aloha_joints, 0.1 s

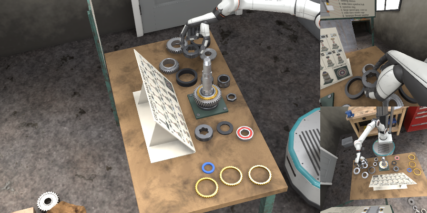R joints 33 30 67 20 51 -11, 792 -297 119, 36 44 -82, 77 -64 -1, 48, tips 21 19 177, 21 112 178, 9 65 89, -14 61 80, -31 59 72. Torso joints 237. Camera 1065 1255 1510, -4 -66 -75, -98 15 -9
[0.574, 0.527, 1.162, 0.351, 0.891, -0.190, 0.35, 0.021, 0.019, 0.177, 0.021, 0.112, 0.178, 0.009, 0.065, 0.089, -0.014, 0.061, 0.080, -0.031, 0.059, 0.072, 0.237]

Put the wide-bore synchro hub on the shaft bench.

[0.606, 0.590, 1.180, 0.458, 0.841, -0.311, 0.24, 0.025, 0.055, 0.170, 0.025, 0.075, 0.170, 0.009, 0.065, 0.089, -0.014, 0.060, 0.080, -0.030, 0.059, 0.072, 0.237]
